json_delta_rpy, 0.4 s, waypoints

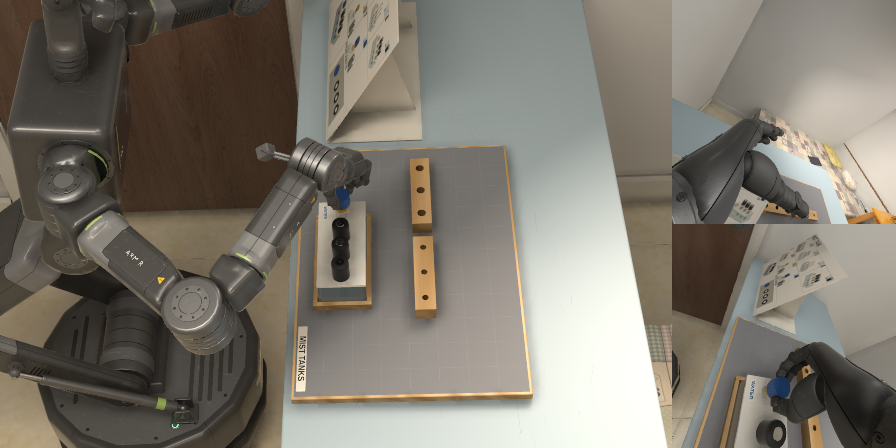R 493 -126 128, 0 0 -100, 41 91 0, 25, tips 15 25 124, 23 65 125, 6 66 125, -10 43 56, -22 42 51. L 573 214 415, 20 -95 -24, -97 -22 5, 96, tips 15 12 123, 21 -106 124, 4 -106 125, -13 -107 122, -28 -104 102. Base. Camera 559 -1422 1637, -4 63 -77, 100 -2 -7

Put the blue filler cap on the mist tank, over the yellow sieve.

{"right": {"position": {"x": 0.6, "y": -0.4, "z": -17.1}, "grip": 0.10, "thumb": {"thumb_x": 0.9, "thumb_y": 9.4, "thumb_z": -2.0}, "index": {"index_x": -0.8, "index_y": -5.1, "index_z": -1.2}, "middle": {"middle_x": 0.0, "middle_y": -5.0, "middle_z": -1.8}, "ring": {"ring_x": -0.1, "ring_y": 0.3, "ring_z": -0.1}, "little": {"little_x": 0.5, "little_y": -0.4, "little_z": 0.3}}, "left": {"position": {"x": 0.1, "y": 0.0, "z": -0.1}, "rotation": {"roll": 0.1, "pitch": 0.0, "yaw": 0.0}}}
